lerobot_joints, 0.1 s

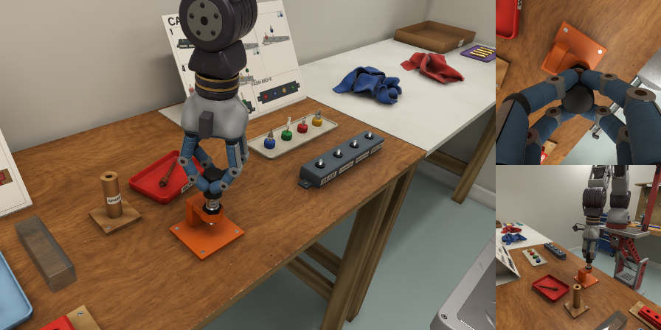R joints -23 38 116 0 26 170, 644 193 132, 0 0 -100, -84 -54 0, 1, tips 20 -7 145, 18 10 146, -18 7 144, -18 -8 145. Torso joints 554. Camera 272 513 500, 56 -60 -57, -69 -72 8
{"j1.pos": -22.9, "j2.pos": 38.1, "j3.pos": 116.1, "j4.pos": 0.1, "j5.pos": 25.6, "j6.pos": 170.4, "grip.pos": 1, "thumb_x.pos": 20.1, "thumb_y.pos": -7.0, "thumb_z.pos": 144.8, "index_x.pos": 18.4, "index_y.pos": 10.3, "index_z.pos": 145.8, "middle_x.pos": -18.4, "middle_y.pos": 6.8, "middle_z.pos": 144.4, "ring_x.pos": -18.4, "ring_y.pos": -8.0, "ring_z.pos": 144.7, "t1.pos": 554.4}

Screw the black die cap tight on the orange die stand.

{"j1.pos": -22.9, "j2.pos": 37.8, "j3.pos": 116.3, "j4.pos": 0.3, "j5.pos": 25.3, "j6.pos": 170.3, "grip.pos": 0, "thumb_x.pos": 18.6, "thumb_y.pos": 2.3, "thumb_z.pos": 139.5, "index_x.pos": 18.4, "index_y.pos": -8.2, "index_z.pos": 135.9, "middle_x.pos": -18.4, "middle_y.pos": -7.6, "middle_z.pos": 136.4, "ring_x.pos": -18.4, "ring_y.pos": 7.5, "ring_z.pos": 136.7, "t1.pos": 554.4}
